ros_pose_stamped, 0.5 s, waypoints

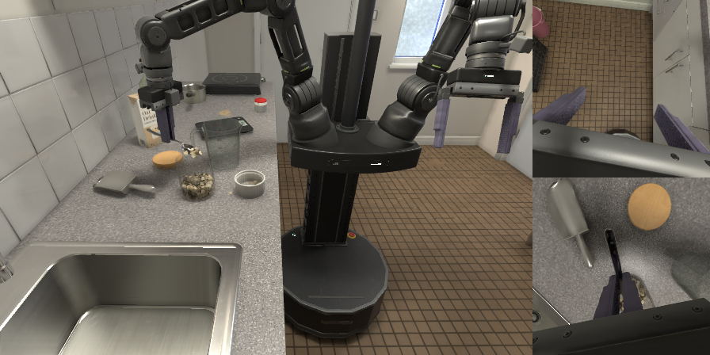R 307 -590 161, -2 -5 -100, -90 43 0, 8. L 517 100 244, 41 -7 -91, -17 -99 0, 110. Camera 1066 -310 506, -85 -1 -53, -1 100 0
right_pose: {position: {x: 0.3075, y: -0.5903, z: 0.1612}, orientation: {x: 0.532, y: -0.846, z: 0.013, w: 0.022}}
right_gripper: {position: 0.0078}
left_pose: {position: {x: 0.5174, y: 0.0995, z: 0.2437}, orientation: {x: 0.973, y: -0.083, z: 0.215, w: 0.019}}
left_gripper: {position: 0.1100}

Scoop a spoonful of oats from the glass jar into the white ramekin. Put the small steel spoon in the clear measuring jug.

right_pose: {position: {x: 0.3064, y: -0.5922, z: 0.1763}, orientation: {x: 0.532, y: -0.847, z: 0.009, w: 0.016}}
right_gripper: {position: 0.0001}
left_pose: {position: {x: 0.5175, y: 0.0998, z: 0.2436}, orientation: {x: 0.973, y: -0.083, z: 0.215, w: 0.020}}
